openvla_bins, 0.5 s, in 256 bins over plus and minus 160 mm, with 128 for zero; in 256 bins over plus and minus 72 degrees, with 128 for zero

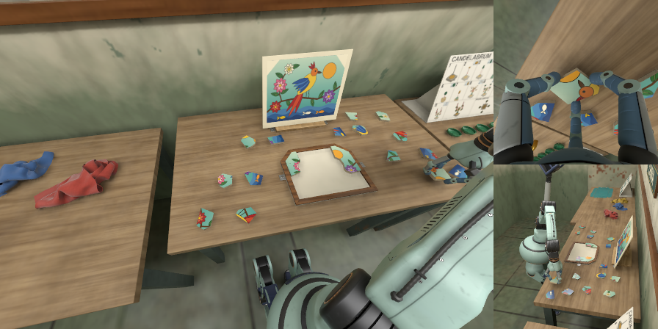R 697 31 618, 0 57 82, -38 -76 53, 52, tips 0 -35 146, 28 16 145, -30 18 146. Base. Head -10 55. Camera 561, 0 -57 -82

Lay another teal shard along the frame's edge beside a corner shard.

42 103 133 128 102 84 68 128 128 128 128 128 128 128 128 128 128 128 128 128 128
